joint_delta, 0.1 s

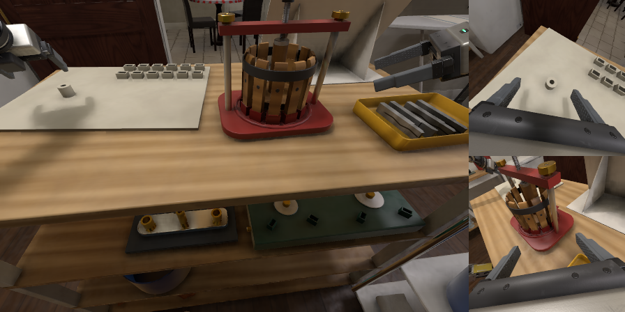R joints 101 63 -89 82 -41 64 -55, 538 -243 132, 32 78 -53, 93 -38 0, 110. L joints 116 72 -106 84 -114 66 -134, 562 532 102, 61 35 -71, 49 -87 0, 100. Torso joints 296. Base. Head 5 44. Camera 122 8 283, 71 7 -70, 10 -100 0

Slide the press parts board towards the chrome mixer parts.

R500500500500500500500499 L520533511535499529487510 B500500500 E501500
